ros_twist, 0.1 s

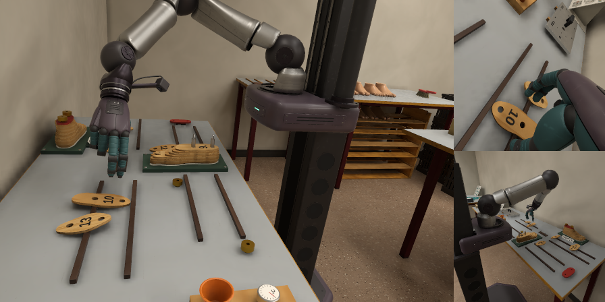R 521 244 90, 11 0 -99, -7 100 -1, 65, tips 15 7 125, 24 87 126, 6 87 125, -10 40 66, -21 39 60. Base. Camera 458 899 378, -25 -90 -35, -97 23 10

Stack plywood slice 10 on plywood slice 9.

twist: {linear: {x: 0.024, y: 0.028, z: -0.059}, angular: {x: 0.00, y: 0.00, z: 0.00}}
gripper: {position: 0.065}
thumb: {thumb_x: 0.000, thumb_y: 0.000, thumb_z: 0.000}
index: {index_x: 0.000, index_y: 0.000, index_z: 0.000}
middle: {middle_x: 0.000, middle_y: 0.000, middle_z: 0.000}
ring: {ring_x: 0.000, ring_y: 0.000, ring_z: 0.000}
little: {little_x: 0.000, little_y: 0.000, little_z: 0.000}
cmd_vel: {linear: {x: 0.000, y: 0.000}, angular: {z: 0.00}}
